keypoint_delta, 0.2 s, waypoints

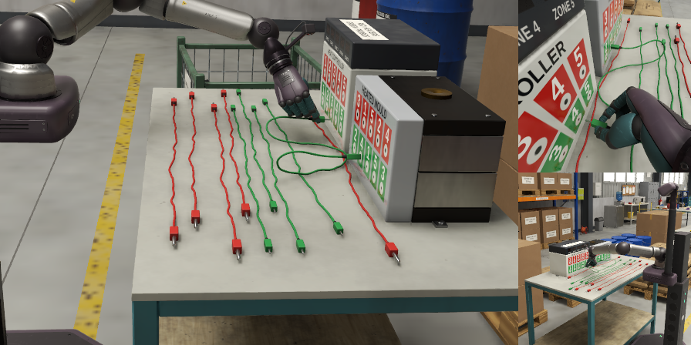R 159 516 1753, 54 82 19, 8 17 -98, 1, tips 17 35 124, 16 58 125, 7 45 62, -10 43 56, -22 42 51. Base. Camera 574, 2 36 93, 100 -5 0

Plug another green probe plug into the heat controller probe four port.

R501501500501500496501499505t500509498i502490497m500500500r500501499l500500500 B500500500
